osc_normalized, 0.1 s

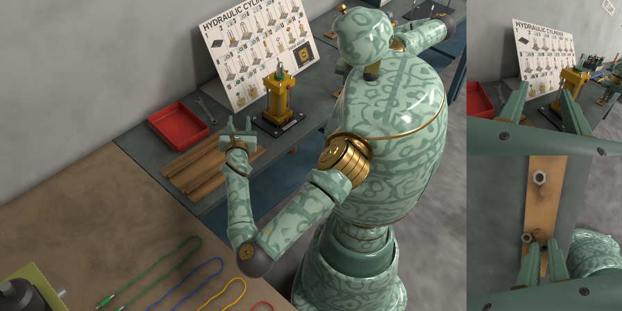R 200 -484 24, 1 -1 -100, -100 4 -1, 12. L 434 52 235, 35 -94 -3, -94 -35 0, 44. Base. Camera -29 1064 1271, 30 -61 -73, -92 -40 -4

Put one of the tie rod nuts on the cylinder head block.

[0.032, 0.030, 0.102, 0.000, 0.001, 0.021, 1.00, 0.000, 0.000, 0.000, 0.000, 0.000, 0.000, 0.20, 0.000, 0.000, 0.000]
